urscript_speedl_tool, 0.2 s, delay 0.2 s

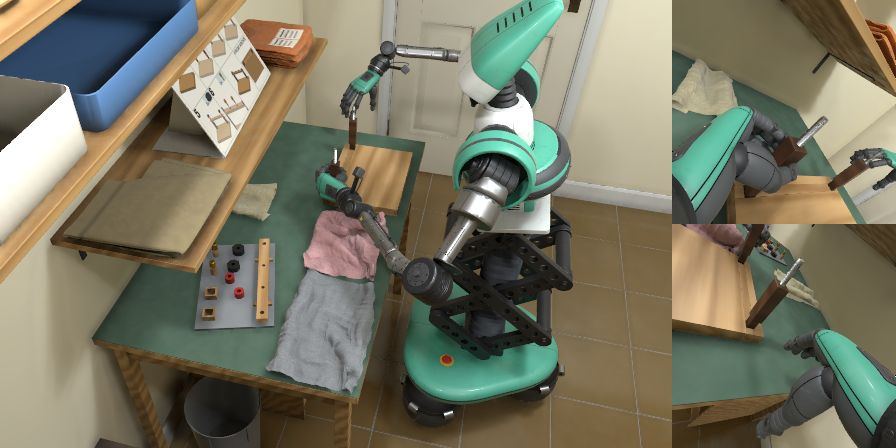R 93 1200 1889, -13 98 -13, -70 -18 -69, 96, tips 15 -12 123, 21 104 125, 4 107 125, -12 107 121, -28 104 102. L 1 1162 1513, 18 23 96, 98 9 -20, 19, tips 16 -28 124, 21 -62 127, 4 -62 125, -13 -61 122, -27 -66 109. Base. Camera 1286, 0 67 74, 100 0 0

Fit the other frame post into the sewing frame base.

speedl(in_tool([0.000, 0.000, 0.000, 0.00, 0.00, 0.00]), a=5) # right
rq_move(0) # right
set_thumb([0.000, 0.000, 0.000]) # right
set_index([0.000, 0.000, 0.000]) # right
set_middle([0.000, 0.000, 0.000]) # right
set_ring([0.000, 0.000, 0.000]) # right
set_little([0.000, 0.000, 0.000]) # right
speedl(in_tool([-0.010, 0.004, 0.002, 0.00, 0.00, 0.00]), a=5) # left
rq_move(242) # left
set_thumb([0.000, 0.000, 0.000]) # left
set_index([0.000, 0.000, 0.000]) # left
set_middle([0.000, 0.000, 0.000]) # left
set_ring([0.000, 0.000, 0.000]) # left
set_little([0.000, 0.000, 0.000]) # left
set_base([0.000, 0.000, 0.00])
